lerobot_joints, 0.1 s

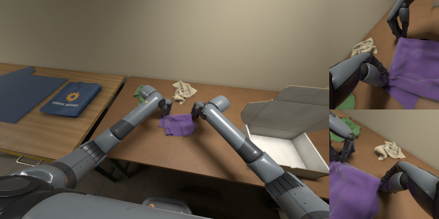R joints 27 31 -37 96 33 -63 40, 614 -98 36, -11 23 -97, 98 16 -7, 0, tips 16 41 125, 24 55 126, 6 52 127, -13 47 121. L joints 29 23 -31 91 38 -70 6, 606 73 35, -13 -4 -99, -81 57 8, 0, tips 16 -38 124, 24 -52 125, 6 -53 125, -13 -48 121. Torso joints 712. Base. Head 9 49. Camera 128 12 624, 65 10 -75, 15 -99 0
{"right_j1.pos": 26.6, "right_j2.pos": 31.2, "right_j3.pos": -36.6, "right_j4.pos": 95.6, "right_j5.pos": 32.8, "right_j6.pos": -62.6, "right_j7.pos": 39.5, "right_grip.pos": 0, "right_thumb_x.pos": 16.1, "right_thumb_y.pos": 41.1, "right_thumb_z.pos": 124.9, "right_index_x.pos": 24.1, "right_index_y.pos": 54.7, "right_index_z.pos": 125.7, "right_middle_x.pos": 5.6, "right_middle_y.pos": 52.2, "right_middle_z.pos": 126.7, "right_ring_x.pos": -12.6, "right_ring_y.pos": 47.5, "right_ring_z.pos": 121.2, "left_j1.pos": 28.7, "left_j2.pos": 22.5, "left_j3.pos": -31.4, "left_j4.pos": 91.0, "left_j5.pos": 38.1, "left_j6.pos": -69.7, "left_j7.pos": 5.5, "left_grip.pos": 0, "left_thumb_x.pos": 15.9, "left_thumb_y.pos": -37.8, "left_thumb_z.pos": 124.3, "left_index_x.pos": 23.9, "left_index_y.pos": -52.0, "left_index_z.pos": 125.3, "left_middle_x.pos": 5.6, "left_middle_y.pos": -53.1, "left_middle_z.pos": 124.7, "left_ring_x.pos": -12.6, "left_ring_y.pos": -47.7, "left_ring_z.pos": 121.2, "t1.pos": 711.9, "forward.pos": 0.0, "left.pos": 0.0, "turn_left.pos": 0.0, "pan.pos": 8.6, "tilt.pos": 48.8}

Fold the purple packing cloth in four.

{"right_j1.pos": 27.4, "right_j2.pos": 31.0, "right_j3.pos": -36.7, "right_j4.pos": 94.6, "right_j5.pos": 33.6, "right_j6.pos": -62.5, "right_j7.pos": 38.8, "right_grip.pos": 0, "right_thumb_x.pos": 19.1, "right_thumb_y.pos": 62.5, "right_thumb_z.pos": 117.4, "right_index_x.pos": 23.0, "right_index_y.pos": 42.3, "right_index_z.pos": 120.8, "right_middle_x.pos": 5.6, "right_middle_y.pos": 43.2, "right_middle_z.pos": 122.4, "right_ring_x.pos": -13.1, "right_ring_y.pos": 48.1, "right_ring_z.pos": 121.2, "left_j1.pos": 29.4, "left_j2.pos": 22.3, "left_j3.pos": -31.6, "left_j4.pos": 89.8, "left_j5.pos": 38.1, "left_j6.pos": -69.4, "left_j7.pos": 5.3, "left_grip.pos": 1, "left_thumb_x.pos": 20.5, "left_thumb_y.pos": -70.0, "left_thumb_z.pos": 109.6, "left_index_x.pos": 21.7, "left_index_y.pos": -31.9, "left_index_z.pos": 115.7, "left_middle_x.pos": 5.6, "left_middle_y.pos": -44.3, "left_middle_z.pos": 119.7, "left_ring_x.pos": -12.3, "left_ring_y.pos": -48.0, "left_ring_z.pos": 120.7, "t1.pos": 711.9, "forward.pos": 0.0, "left.pos": 0.0, "turn_left.pos": 0.0, "pan.pos": 8.7, "tilt.pos": 48.8}
